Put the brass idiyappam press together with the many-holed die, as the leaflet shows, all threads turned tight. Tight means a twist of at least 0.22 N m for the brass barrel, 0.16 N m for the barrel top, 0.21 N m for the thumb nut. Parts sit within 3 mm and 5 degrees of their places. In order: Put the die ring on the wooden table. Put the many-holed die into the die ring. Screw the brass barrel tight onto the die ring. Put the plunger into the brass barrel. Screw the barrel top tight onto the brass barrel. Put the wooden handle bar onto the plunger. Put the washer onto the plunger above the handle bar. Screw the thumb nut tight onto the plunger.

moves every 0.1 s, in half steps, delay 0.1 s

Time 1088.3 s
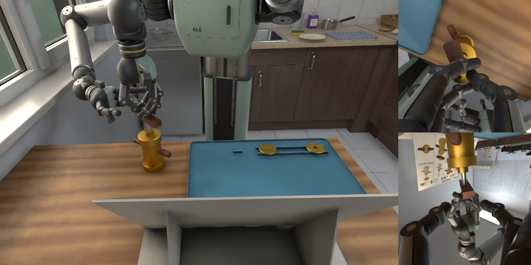C533 R440586419576500435565500576045t500470645i523599632m500532646r477601631e373539528 L459577401500600500408500460019t500511643i523514640m500475647r477510640e531485421

R454498540t500499500i500502498r500504497 L504500500500468500500
R467498533i500501499r500504496 L504500500499470502500t500483492m500526490
R482498518 L504498502499480502500
Rr500501499
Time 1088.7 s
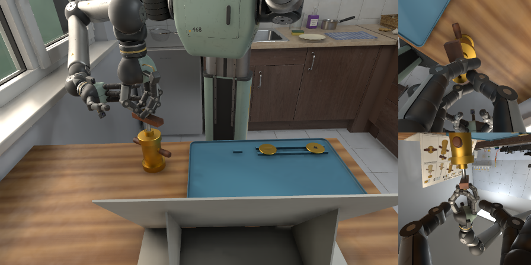C533 R430586427576500435565500576044t500469645i523602629m500530646r477602630e373537538 L459577400500600500419500441019t500511643i523514640m500475647r477510640e532486420

hold
R504498502
hold
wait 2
R503498504
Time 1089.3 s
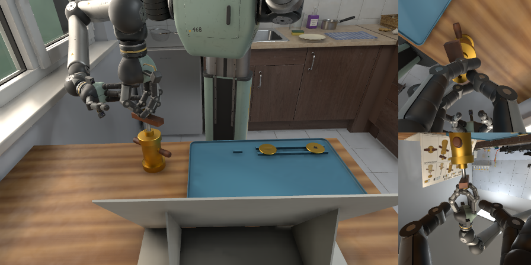C533 R430586427576500436564500576044t500469645i523602629m500530646r477602629e373537539 L459577400500600500420500440019t500511643i523514640m500475647r477510640e532486419

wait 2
R502498501
hold
Lt500491496m500514496
Lt500501500m500501500
Li500499500m500499500r500499500
L504498502
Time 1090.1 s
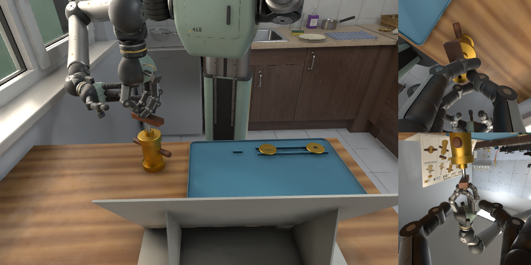C533 R430586428576500436564500576044t500469645i523602629m500530646r477602629e373537539 L459577400500600500420500440020t500512643i523514640m500474647r477510640e532486419

Lt500500499i500498500r500498500
Li500498501m500499500
Lt500504499i500493501m500495499r500494501
Lt500510501i500484504m500492500r500482505
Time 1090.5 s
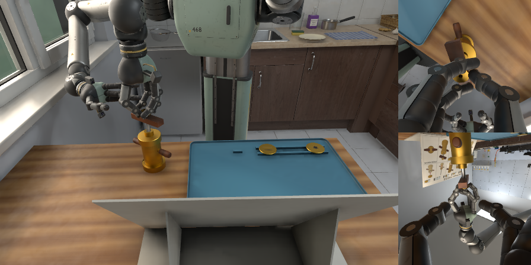C533 R430586428576500436564500576044t500469645i523602629m500530646r477602629e373537539 L459577400500600500420500440025t500515643i523512640m500473647r477509639e532486419

Lt500516502i500472506m500490500r500475506
Lt500519502i500470506m500490500r500472506
Lt500517501i500471504m500489500r500480503
Li500479501m500490499r500479501
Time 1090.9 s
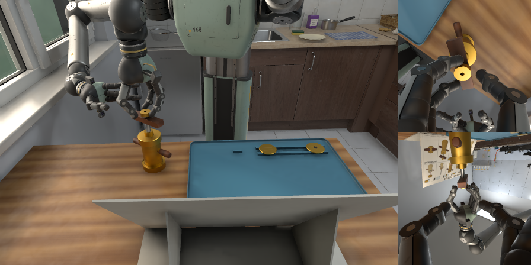C533 R430586428576500436564500576044t500469645i523602629m500530646r477602629e373537539 L459577400500600500420500440050t500530645i523485646m500462647r477484646e532486419

Lt500505500i500485501m500494500
Lt500501500i500492500m500498500r500490500
Lt500499500m500501500
Li500498500m500503500
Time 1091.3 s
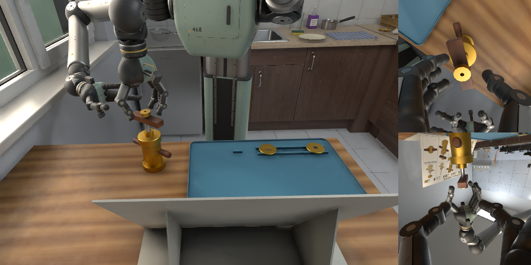C533 R430586428576500436564500576044t500469645i523602629m500530646r477602629e373537539 L459577400500600500420500440064t500537645i523467647m500455647r477467646e532486419

Lm500503500
Lt500499500m500503500
Lm500503500
Lm500503500
Lm500504500
hold
Lm500504500
hold
L504486502m500503500
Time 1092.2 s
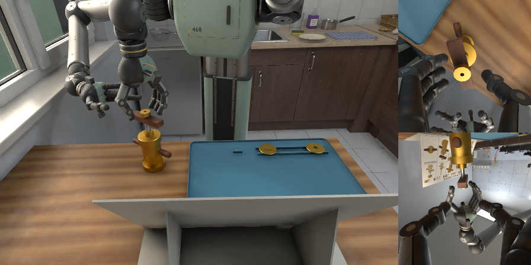C533 R430586428576500436564500576044t500469645i523602629m500530646r477602629e373537539 L459577400500600500420500440056t500536645i523466647m500462647r477467646e532486419

L504466502m500503500e494480517
Re498498495 L506446505498494504500
L515436514493482510500
L532440522489464519500
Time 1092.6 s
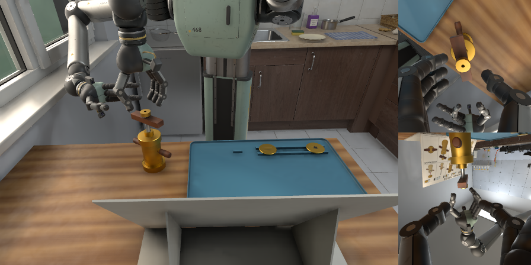C533 R430586428576500436564500576044t500469645i523602629m500530646r477602629e373537539 L460569401498600499422497437053t500536645i523466647m500465647r477467646e534482421

L546450533488444530500
L553458539489436537500
L551464538491440538500
L540472532495450533500
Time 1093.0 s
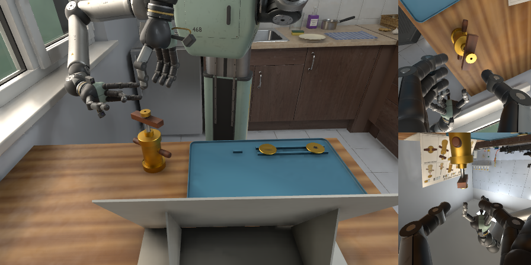C533 R430586428576500436564500576044t500469645i523602629m500530646r477602629e373537539 L469559407478596483457475413053t500536645i523466647m500466647r477467646e556478416

L528480525499464526500e555498497
L515488514499480515500
hold
L504498502502498501500
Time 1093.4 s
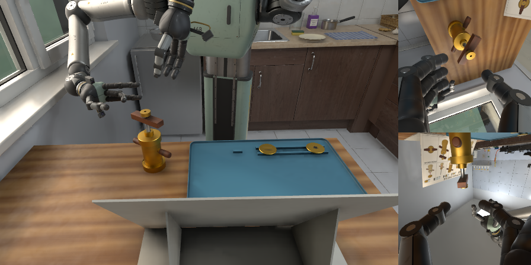C533 R430586428576500436564500576044t500469645i523602629m500530646r477602629e373536539 L473555411466591474483467407053t500536645i523466647m500466647r477467646e570478415

hold
hold
hold
hold
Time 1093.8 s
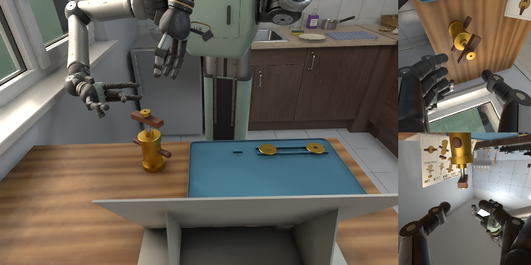C533 R430586428576500436564500576044t500469645i523602629m500530646r477602629e373537539 L473555411466591475483468407053t500536645i523466647m500466647r477467646e570478415

hold
hold
hold
hold
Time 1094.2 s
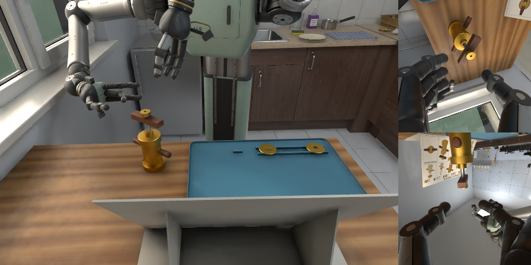C533 R430586428576500436564500576044t500469645i523602629m500530646r477602629e373536539 L473555411467591475483468407053t500536645i523466647m500466647r477467646e570478415

hold
hold
hold
hold
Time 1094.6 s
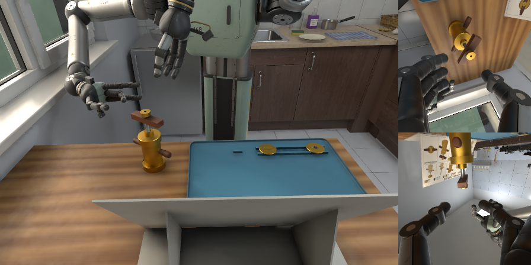C533 R430586428576500436564500576044t500469645i523602629m500530646r477602629e373536539 L473555411467591475483468407053t500536645i523466647m500466647r477467646e570478415

done
